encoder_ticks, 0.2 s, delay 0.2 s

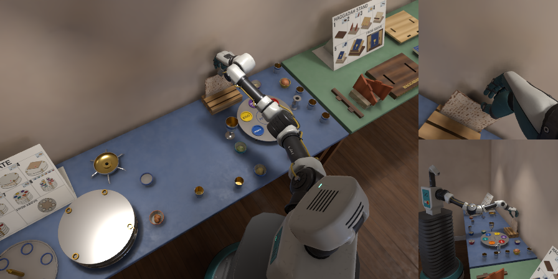R joints 33 60 55 39 -47 13, 483 -783 214, 24 -18 -95, 74 -61 30, 17, tips 15 31 124, 21 62 125, 4 63 126, -12 64 121, -27 65 109. Torso joints 342. Base. Camera 212 237 1268, 15 -50 -85, -95 -32 2
2428,2730,2678,2489,1517,2191,17,15,31,124,21,62,125,4,63,126,-12,64,121,-27,65,109,342,0,0,2048

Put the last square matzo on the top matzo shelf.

2427,2731,2670,2491,1534,2179,17,15,31,124,21,63,125,4,64,125,-12,64,121,-27,65,109,342,0,0,2048
